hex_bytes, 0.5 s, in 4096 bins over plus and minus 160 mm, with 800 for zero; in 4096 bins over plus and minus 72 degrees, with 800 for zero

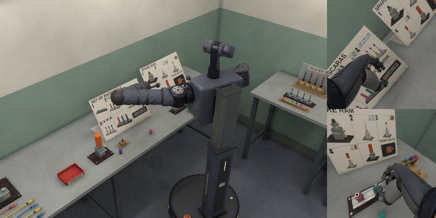R 165 1384 2086, -50 87 -4, -1 4 100, 12, tips 18 28 106, 18 65 108, 7 44 74, -10 40 66, -21 39 59. L -149 1324 1889, 1 100 0, 45 0 -89, 31, tips 15 -24 125, 24 -70 125, 7 -70 125, -10 -41 66, -22 -39 60. Base. Camera 1494, 0 59 81, 100 0 0

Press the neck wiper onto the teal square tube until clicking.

7EF7F890980280F7DFE01800800800800800800800800800800800800800800800800800800800800800ADF800800800800800800800800800800800800800800800800800800
